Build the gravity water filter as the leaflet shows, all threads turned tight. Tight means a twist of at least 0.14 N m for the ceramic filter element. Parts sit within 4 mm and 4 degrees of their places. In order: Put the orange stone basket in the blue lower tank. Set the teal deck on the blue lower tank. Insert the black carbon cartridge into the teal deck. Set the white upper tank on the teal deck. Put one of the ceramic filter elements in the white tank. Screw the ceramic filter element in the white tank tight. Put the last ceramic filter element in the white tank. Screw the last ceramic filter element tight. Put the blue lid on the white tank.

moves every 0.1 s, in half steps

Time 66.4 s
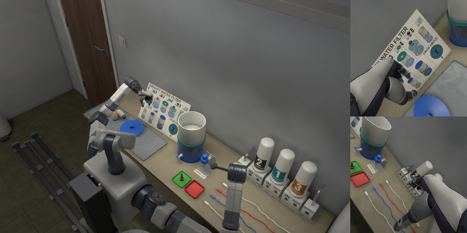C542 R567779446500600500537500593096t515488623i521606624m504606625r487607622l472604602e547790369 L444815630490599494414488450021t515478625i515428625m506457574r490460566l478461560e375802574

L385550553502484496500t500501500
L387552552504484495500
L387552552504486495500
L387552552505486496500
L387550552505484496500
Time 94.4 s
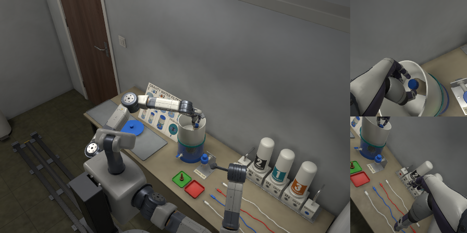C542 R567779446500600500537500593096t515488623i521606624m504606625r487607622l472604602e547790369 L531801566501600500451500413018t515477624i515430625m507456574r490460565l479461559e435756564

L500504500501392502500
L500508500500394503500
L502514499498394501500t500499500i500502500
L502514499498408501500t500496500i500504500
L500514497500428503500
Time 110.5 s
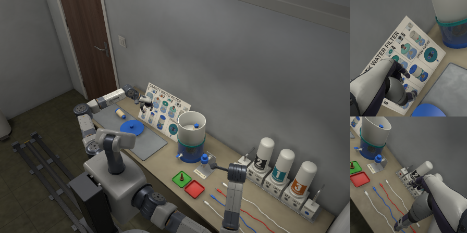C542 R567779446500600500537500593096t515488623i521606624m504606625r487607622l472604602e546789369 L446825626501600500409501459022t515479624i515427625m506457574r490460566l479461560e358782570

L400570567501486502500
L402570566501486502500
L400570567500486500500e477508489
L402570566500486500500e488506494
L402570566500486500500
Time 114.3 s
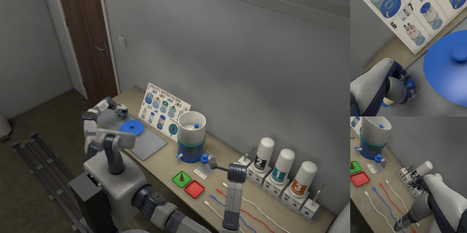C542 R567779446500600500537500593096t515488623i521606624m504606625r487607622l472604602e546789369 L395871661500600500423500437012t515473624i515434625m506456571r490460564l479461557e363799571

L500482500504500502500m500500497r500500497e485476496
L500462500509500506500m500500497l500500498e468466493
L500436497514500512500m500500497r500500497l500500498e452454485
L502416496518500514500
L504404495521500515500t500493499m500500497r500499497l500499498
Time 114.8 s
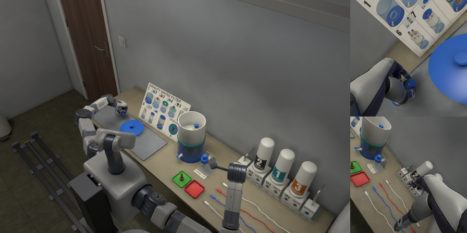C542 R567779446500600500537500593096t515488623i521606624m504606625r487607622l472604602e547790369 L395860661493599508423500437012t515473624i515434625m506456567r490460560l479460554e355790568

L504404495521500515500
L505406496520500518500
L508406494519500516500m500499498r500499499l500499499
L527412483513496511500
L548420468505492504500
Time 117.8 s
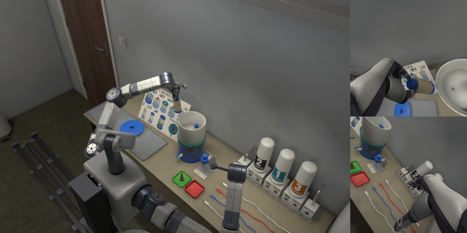C542 R567779446500600500537500593096t515488623i521606624m504606625r487607622l472604602e547790369 L502769591500600500466500406013t515473624i515435625m506455564r490458557l478459552e416752570

L587494442500488500500
L567498456500490500500t502492498r500499499
L547500469500492500500
L521500485
L506500495
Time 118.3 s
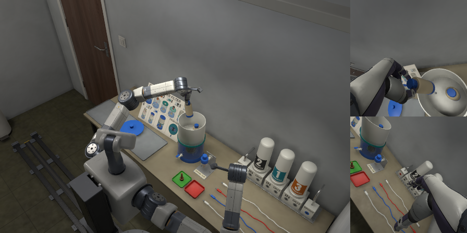C542 R568779446500600500537500593096t515488623i521606624m504606625r487607622l472604602e547790369 L517768581500600500474500403012t516472624i515434625m506455564r490457557l478459552e433750562

hold
hold
hold
L500506500501494504500t500490498i501510498
L500516500501486509500
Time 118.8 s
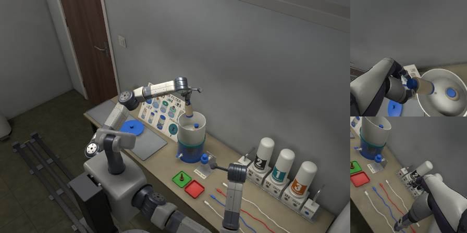C542 R567779446500600500537500593096t515488623i521606624m504606625r487607622l472604602e547790369 L517769581499600500475500403012t516472624i515434625m506455564r490457557l478459552e433750562

L502530499503476515500t500489497i501511497m500500499l500499499
L503544498504466519500i502511497e544494468
L503558498505454516500e549496465
L502564499503446510500e549504465
L500572500501442504500e548518470
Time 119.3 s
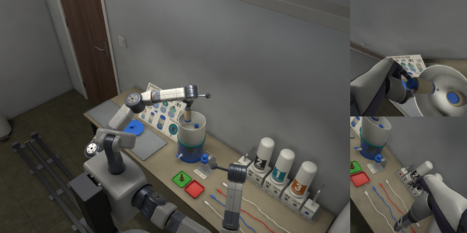C542 R568779446500600500537500593096t515488623i521606624m504606625r487607622l472604602e546789369 L517781580486599500508501400012t515472624i515435625m506455563r490457556l478458551e444750555

L500572503500442500500e546522472
L500566503500446500500e543524471
L500558500500452500500e541528475
L500540497501464502500e532524479
L499528498500476500500e521518488
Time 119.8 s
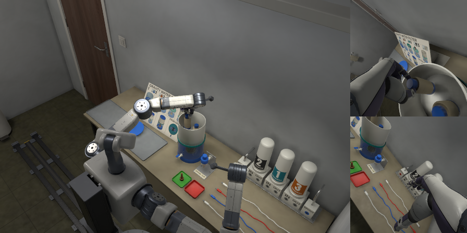C542 R568779446500600500537500593096t515488623i521606624m504606625r487607622l472604602e546789369 L518797581487599494549501413012t515472624i515435625m506455563r490457556l478458551e454756548

L498512501500488500500
hold
L500500500
hold
hold
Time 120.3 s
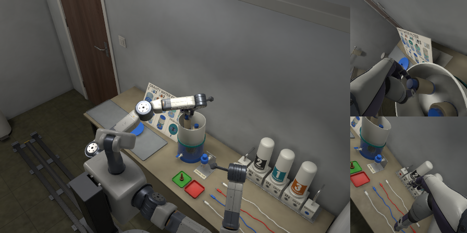C542 R567779446500600500537500593096t515488623i521606624m504606625r487607622l472604602e547790369 L517798581488599494554501416012t515472624i515435625m506455563r490457556l478458551e456757547

L500502500500500503500
L502506499499500506500
L502510499497500507500
L502512499e509502491
L502512499
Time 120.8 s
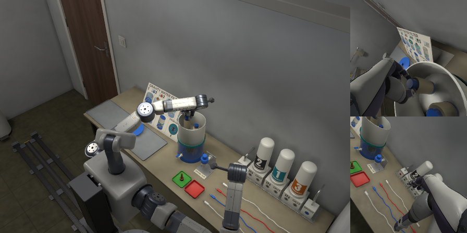C542 R568779446500600500537500593096t515488623i521606624m504606625r487607622l472604602e547790369 L518800580484598492554502416012t515472624i515435625m506455563r490457556l478458551e458759546

L500510500
L500512500
L498508501501500502500
hold
L502500499500500500500
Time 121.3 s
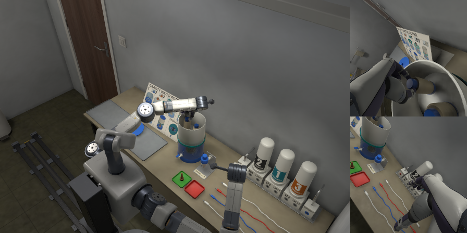C542 R567779446500600500537500593096t515488623i521606624m504606625r487607622l472604602e547789369 L517802581483598493554503416012t515472624i515435625m506455563r490457556l478458551e458759546

hold
L500500500
hold
hold
hold
L502504499500520500500t501487497i502513497
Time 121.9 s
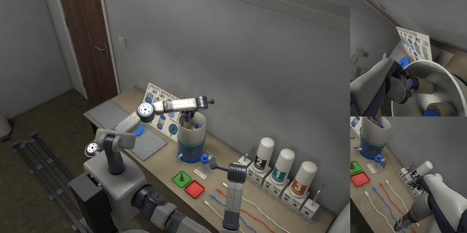C542 R567779446500600500537500593096t515488623i521606624m504606625r487607622l472604602e547790369 L518802581484598493554503416012t515472624i515434625m506455563r490457556l478458551e458759546

L500510497500542500500t501485496i502515496
L499512498500568500500
L499514498500586500500i502516495e420472560
L499514498500598500500e410474560
L499514498498600501500e406484558
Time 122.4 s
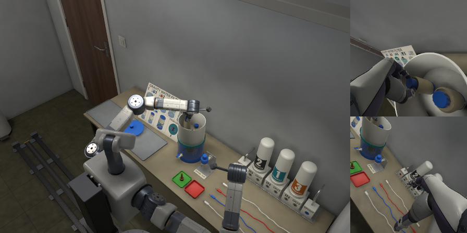C542 R567778446500600500537500593096t515488623i521606624m504606625r487607622l472604602e546789369 L518803580483598504498504400011t515471624i515434625m506455563r490457556l478458551e442753557

L499514498498600501500e407498555
L497512500498600501500e407508552
L497512500498600501500e409520548
L497514500498600501500e414530545
L497514500498600501500e424538538
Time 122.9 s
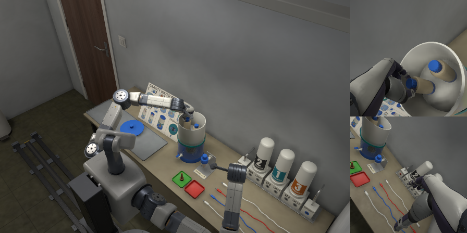C542 R567778446500600500537500593096t515488623i521606624m504606625r487607622l472604602e546789369 L517803580491598516423503436011t514471624i515434625m506455563r490457556l478458551e420754570

L496514501498600501500e435544532
L496514501498600501500e450550526
L497512502497596500500e471554521
L497512502497594500500e492558516
L497512502498596501500e514556509
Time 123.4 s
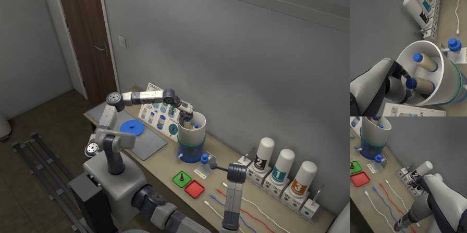C542 R567778446500600500537500593096t515488623i521606624m504606625r487607622l472604602e547790369 L517803580506598517401503514011t514471624i515434625m506455563r490457556l478458551e410766575

L498512504500598500500e534552503
L500510503498598501500t502489497i502514496e559542492
L500508503498584501500t501495499i501506499e563526484
L498506501498566501500t500501500i500499500e562512483
L498506501500540500500t500502500i500497500
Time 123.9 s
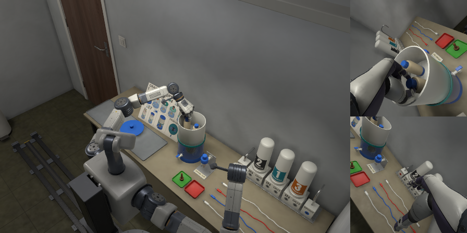C542 R567779446500600500537500593096t515488623i521606624m504606625r487607622l472604602e547790369 L517803581516598509437503577012t514472624i515433625m506455563r490457556l478458551e422773574

Lt500503500i500497500
L500496500500486503500
L502484499498460504500
L502480499498430504500t500501500m500501504r500501502l501502502
L502484499498408504500t500502500m500502507r500502506l500501502e437460511
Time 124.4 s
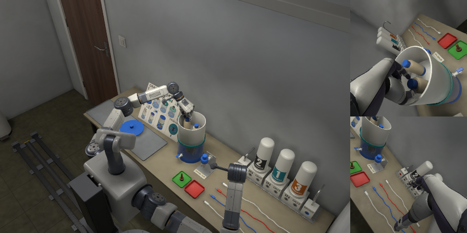C542 R568779446500600500537500593096t515488623i521606624m504606625r487607622l472604602e547790369 L517801581512599511424502564016t514474624i515430625m506456563r490458557l478458551e419772574

L502488499497398502500m500501509l500501504e444440504
L503494498496398501500m500500503r500501503l500501503e464434494
L503500498493402500500t501501501m500500502r500500502l501503504
L504500499493400500500m500500502r500500502l501502503
L503500500494400499500m500500504r500500503l501501503e520442476
